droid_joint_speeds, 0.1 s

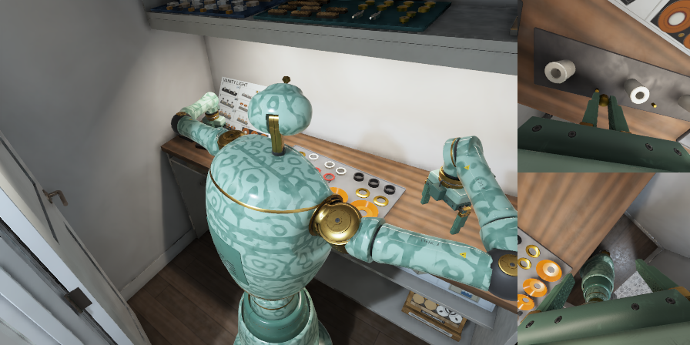R joints 127 74 -98 124 -118 129 -152, 370 -335 1087, -2 0 -100, -39 -92 1, 110. L joints 100 104 -101 71 124 -98 24, 245 729 919, 0 -3 -100, 48 -88 2, 17. Torso joints 300. Base. Camera -338 -549 1772, 42 66 -63, 79 -60 -10

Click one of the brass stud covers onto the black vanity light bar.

[0.00, -0.01, 0.00, 0.00, 0.00, 0.00, 0.01, 0.00, -0.03, -0.05, -0.15, -0.09, 0.01, 0.21, -0.15, 0.91, 0.000, 0.000, 0.000, 0.00]
